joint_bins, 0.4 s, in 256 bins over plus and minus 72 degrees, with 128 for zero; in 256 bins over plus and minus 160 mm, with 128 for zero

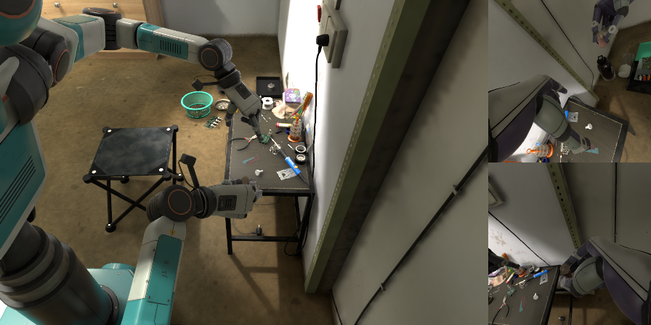R joints 51 19 -79 117 -10 -63 125, 474 176 641, 16 81 -57, 98 -20 -1, 15, tips 16 33 122, 23 63 123, 6 62 122, -8 30 70, -17 31 62. L joints -11 73 15 114 84 -51 -21, 469 379 638, 0 0 -100, -82 57 0, 65, tips 15 10 122, 16 -103 119, 6 -37 87, -9 -31 78, -18 -32 70. Torso joints 165. Camera 485 -317 1223, -2 70 -72, 100 2 0

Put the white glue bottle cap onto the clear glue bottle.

128 128 128 128 128 128 128 1 128 128 128 128 128 128 128 128 128 128 128 128 128 128 127 160 119 99 105 140 119 105 122 128 116 128 128 138 130 128 128 128 128 128 128 128 128 128 129
